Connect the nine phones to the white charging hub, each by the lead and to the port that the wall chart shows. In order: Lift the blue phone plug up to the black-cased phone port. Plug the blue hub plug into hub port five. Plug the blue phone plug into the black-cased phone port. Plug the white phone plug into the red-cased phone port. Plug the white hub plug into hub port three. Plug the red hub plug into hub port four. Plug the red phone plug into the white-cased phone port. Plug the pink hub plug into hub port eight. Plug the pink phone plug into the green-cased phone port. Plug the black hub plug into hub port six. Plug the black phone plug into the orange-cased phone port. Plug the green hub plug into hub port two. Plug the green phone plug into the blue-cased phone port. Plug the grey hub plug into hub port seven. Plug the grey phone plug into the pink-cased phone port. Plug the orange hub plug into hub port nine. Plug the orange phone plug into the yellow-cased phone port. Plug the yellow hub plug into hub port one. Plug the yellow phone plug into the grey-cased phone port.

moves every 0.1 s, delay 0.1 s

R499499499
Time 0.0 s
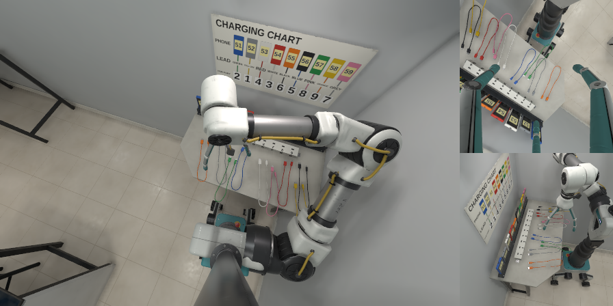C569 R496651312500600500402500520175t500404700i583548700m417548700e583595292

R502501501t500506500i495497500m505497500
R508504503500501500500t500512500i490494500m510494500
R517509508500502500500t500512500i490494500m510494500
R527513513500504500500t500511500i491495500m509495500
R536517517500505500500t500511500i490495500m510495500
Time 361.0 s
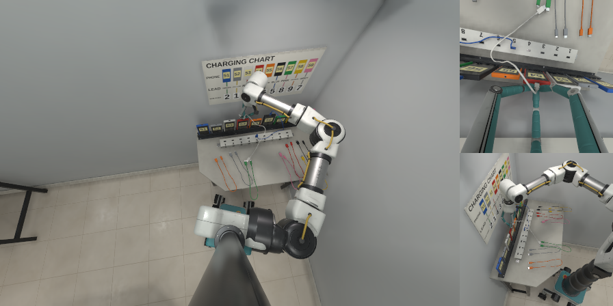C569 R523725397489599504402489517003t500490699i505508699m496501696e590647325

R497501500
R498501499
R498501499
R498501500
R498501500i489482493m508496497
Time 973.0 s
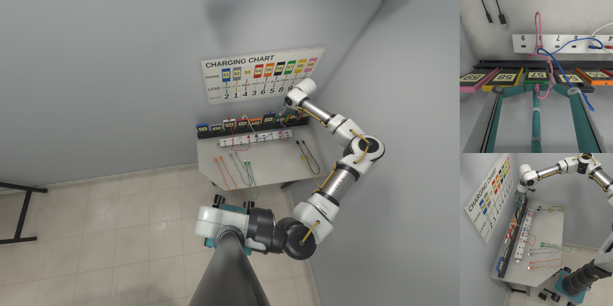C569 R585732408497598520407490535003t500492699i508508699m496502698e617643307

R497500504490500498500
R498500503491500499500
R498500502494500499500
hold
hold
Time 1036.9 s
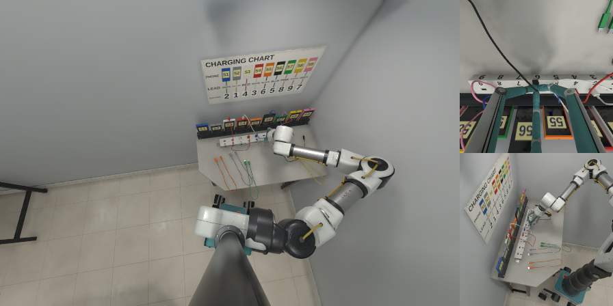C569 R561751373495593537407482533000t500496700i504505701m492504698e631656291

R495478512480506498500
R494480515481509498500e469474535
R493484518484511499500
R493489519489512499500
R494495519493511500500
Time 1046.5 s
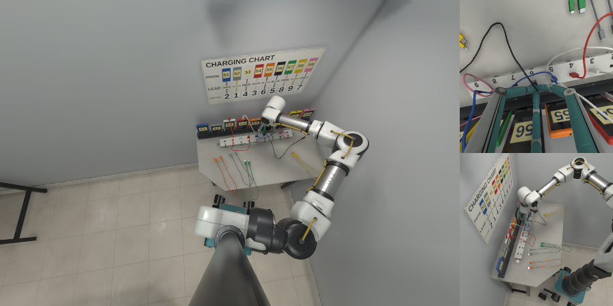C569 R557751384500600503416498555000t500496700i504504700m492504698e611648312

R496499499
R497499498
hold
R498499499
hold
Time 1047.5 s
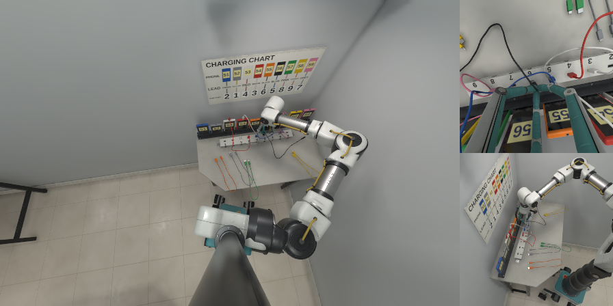C569 R556751383500600503416498555000t500496700i504504700m492504698e611649313

R502500499
R502500498
R503500498
R503500498
R503501498
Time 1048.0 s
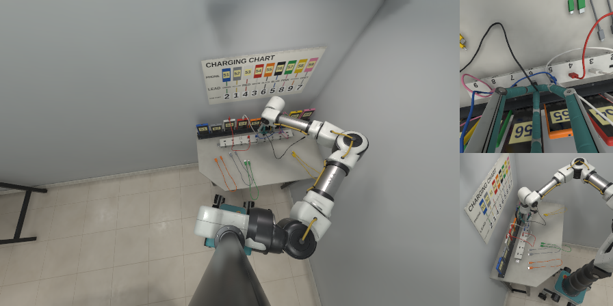C569 R557751383500600504416498555000t500496700i504504700m492504698e611649312

R503501498
R502501498
R502501498
R502502499
R501502499
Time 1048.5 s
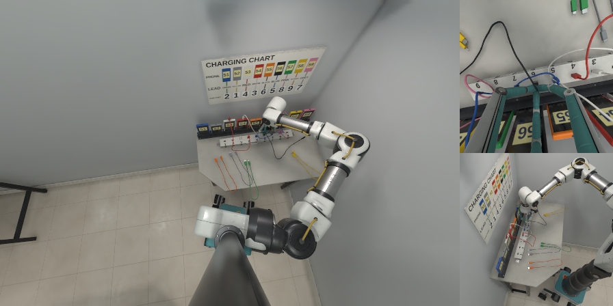C569 R559751383500600504416498555000t500496700i504504700m493504698e612649312

R500502499
hold
hold
hold
hold
Rt500520491i475483486m520489491
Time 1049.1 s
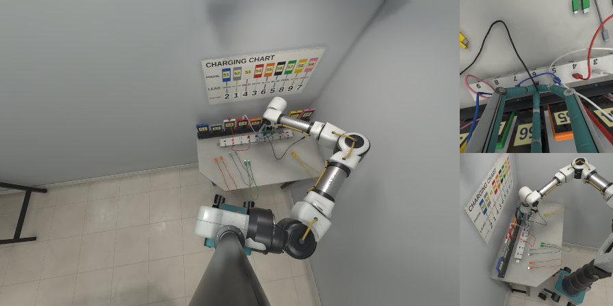C569 R559752383500600504416498555000t500496700i504504700m492504698e613649312

R499502499t500521491i474483486m521488491
R499502498
R499503497
R499503497
R500504498
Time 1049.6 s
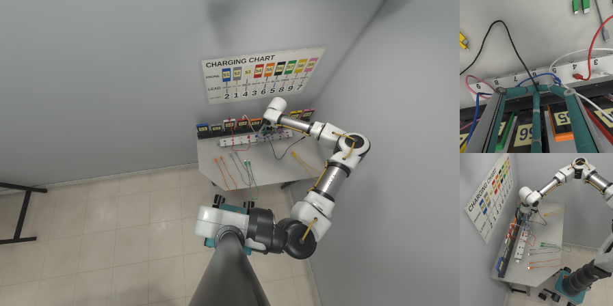C569 R559752383500600504416498555000t500497699i504504700m493504698e613649312

R500504500
R499504500
R498504499
hold
R498505498
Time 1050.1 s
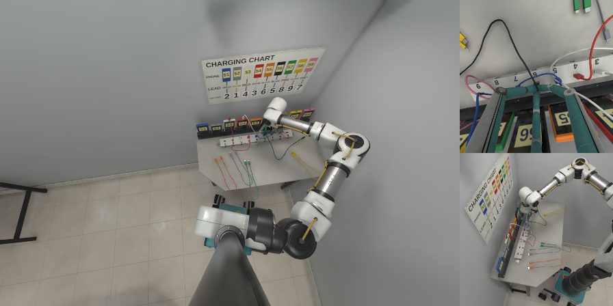C569 R559752383500600504416498555000t500497699i504504700m493504698e613650312

R499505498
R499505498
R499505498
hold
hold
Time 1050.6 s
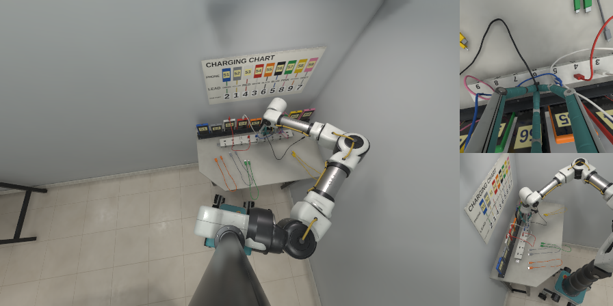C569 R559753383500600504416498555000t500497699i504504700m493504698e613650312

hold
hold
R498504498
hold
hold
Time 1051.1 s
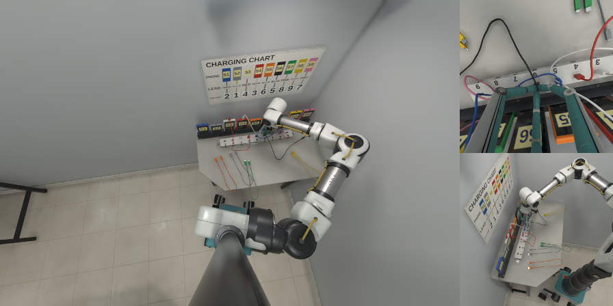C569 R559753383500600504416498555000t500497699i504504700m493505698e613650312

Rm521488490
hold
hold
hold
hold
hold
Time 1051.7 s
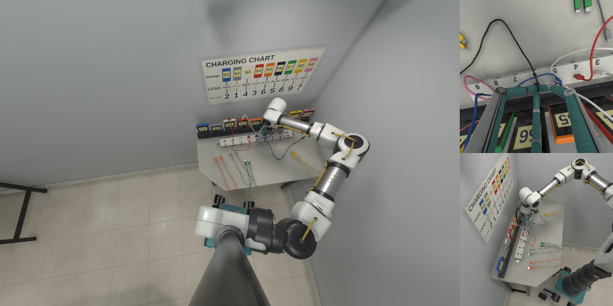C569 R559753383500600504416498555000t500497699i504505700m492505698e613650312

hold
hold
R499505498
hold
R498505497
R499506497
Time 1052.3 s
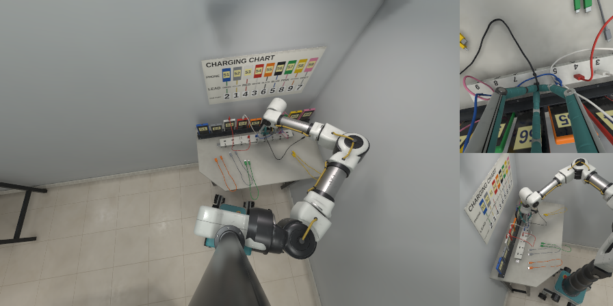C569 R559753383500600504416498555000t500497699i504505700m492505698e613650312

hold
R500507499
R499507499
hold
R498508497
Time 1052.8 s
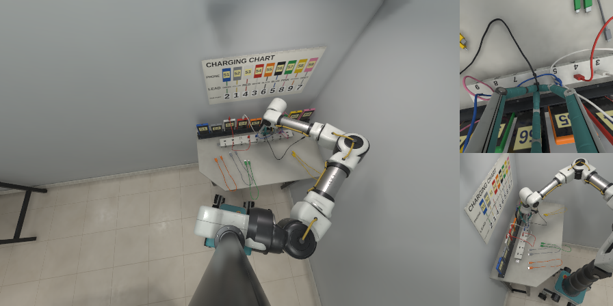C569 R560753384500600504416497555000t500497699i504505700m492504698e613650312

R499507498i474482486
R500505498
R500506498
hold
hold
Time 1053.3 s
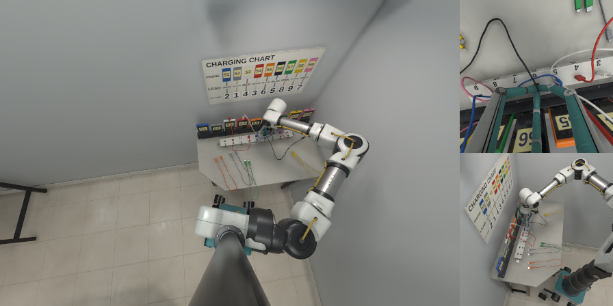C569 R560754383500600504416498555000t500498699i503505700m493505697e613651312

hold
hold
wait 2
R499504499t500530485i462474475m533480481
R499502499t500542475i448467459m547472467
R499500499t500542475i448466458m547471467e498498502
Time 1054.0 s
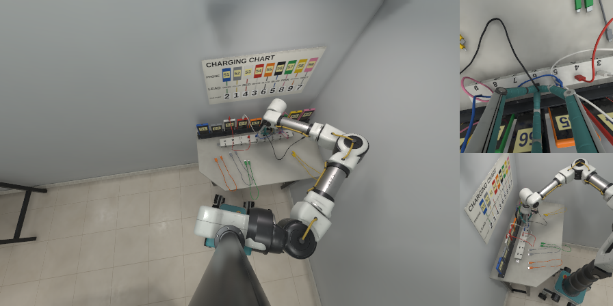C569 R560754383500600504416498555000t500499698i500506700m494505696e613651312

R498499498t500541476i450466459m546472468
Rt500528485i464473473m535479480
Rt500502497i492490492m510493496
Rt500484501i513503499m492505503
R499500499t500481502i517505500m488507504
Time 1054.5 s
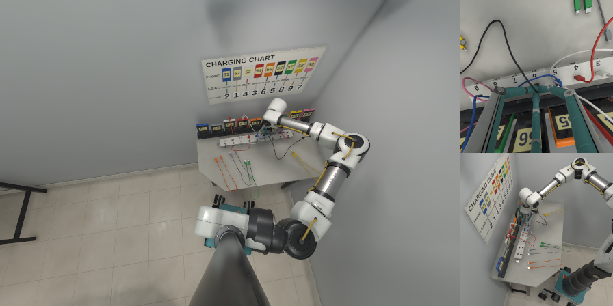C569 R559753382500600504416498555000t500496697i502506699m494502696e613649312

Rt500482503i518505501m487510504
Rt500495501i508503501m487509504
Rt500501500i501500500m497502500
Ri498500500m502499500
Rm503498499
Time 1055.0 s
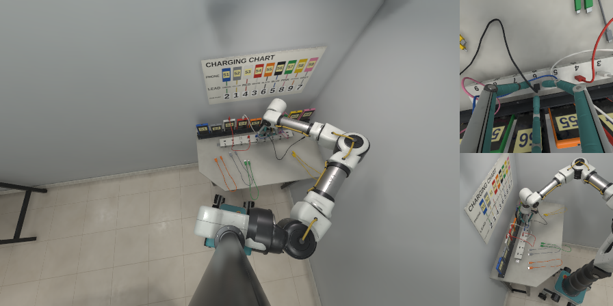C569 R559754382500600503416498555030t500480699i518510699m480512700e613650311

Rt500501500i499500500m502498500
R499495500m501499500
R499491500
R499486501
R498482501
R498476501
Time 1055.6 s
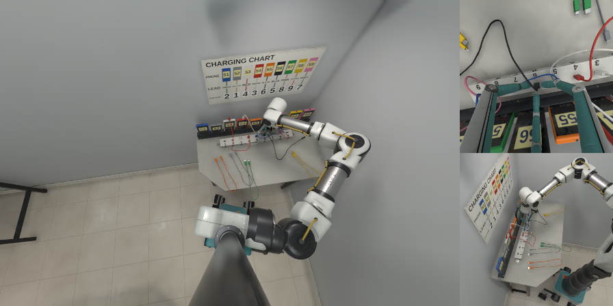C569 R559752382500600503416498555026t500481699i517510699m483510700e613649311

R498472501
R499473500
R499477500
R499485500e499492500
hold
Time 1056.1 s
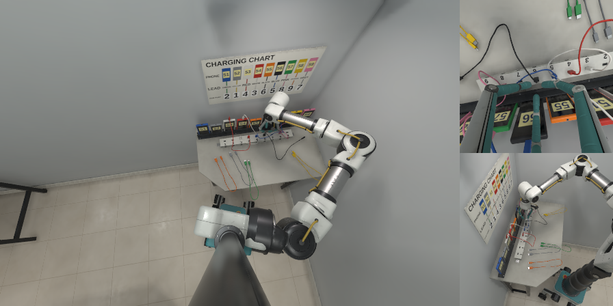C569 R559741383500600504416498555026t500481699i517510699m483510700e613644310

hold
hold
R502497493501501500500t500503500i498499500m503499500
R506494486502502499500t500505500i496498500m505497500
R514489473505504499500
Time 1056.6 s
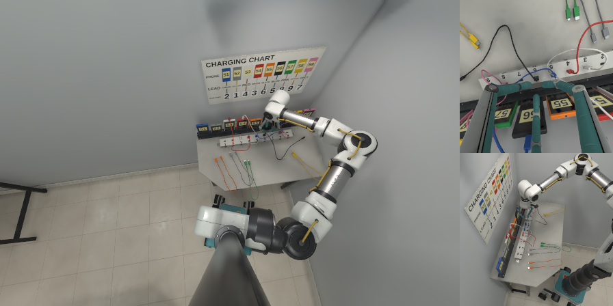C569 R559740383500600504416498555025t500482699i517510699m484509700e613643310

R520485464506507499500t500501500i499499500m502499499
R528485457507509499500t500507498i492495498m509495497
R534488457506511499500t500501500i499499500m501500500e539495451
R542495460504514499500t500503499i496498499m503498499
R549500465502517500500t500497501i503502501m496502501
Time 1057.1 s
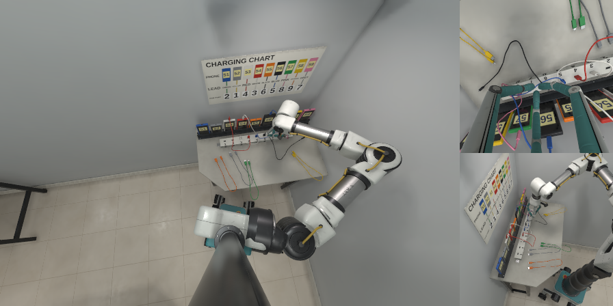C569 R569735369502599512422494563008t500489698i510505698m492505698e627640295

R555505469500519500500m497502501
R558508475499519500500
R556511487499518500500e517508466
R554515500499517499500t500499500
R551517514500516499500
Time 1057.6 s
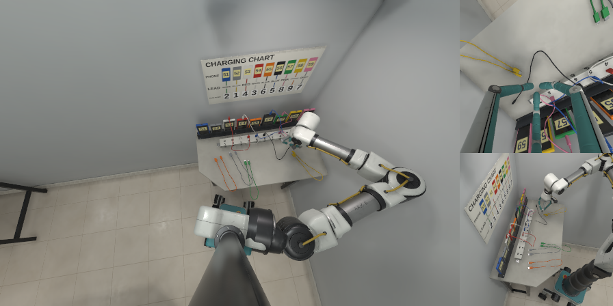C569 R592737358505599513442493581015t500487699i512507699m488507699e639643275

R548519523500515499500
R546520528500515499500
R543520530500516499500
R537520532501518499500e490508523
R531520534502521499500e487509528
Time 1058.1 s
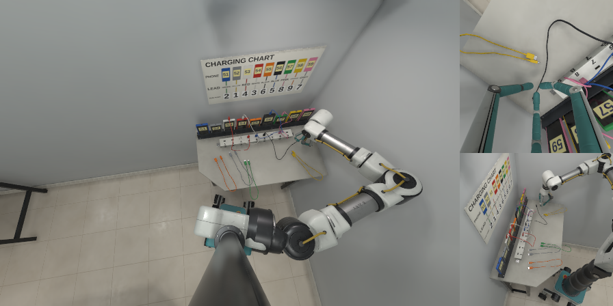C569 R614746367508599510462494592015t500486699i512507699m488507699e638647277

R525520535502522499500e484510532
R521519534502522498500e482513532
R517515527501518498500e483511529
R512510519501514499500
R506504510
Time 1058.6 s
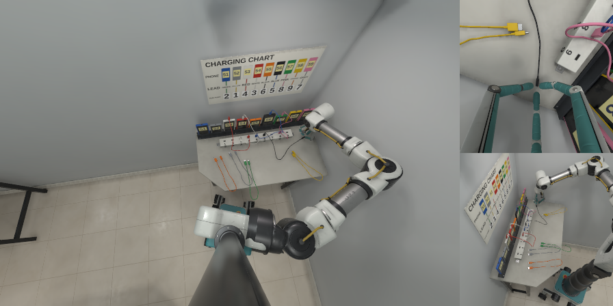C569 R626755381512599508492493599015t500486699i512507699m488507699e632651289

hold
hold
hold
hold
R499507498500500499500
R500515497
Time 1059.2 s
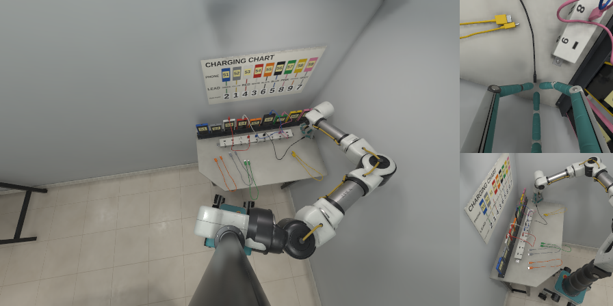C569 R628756384513599508499492600015t500486699i512507699m488507699e630652292

R500524496
R500525497
R500521497
R499514498
R499508499
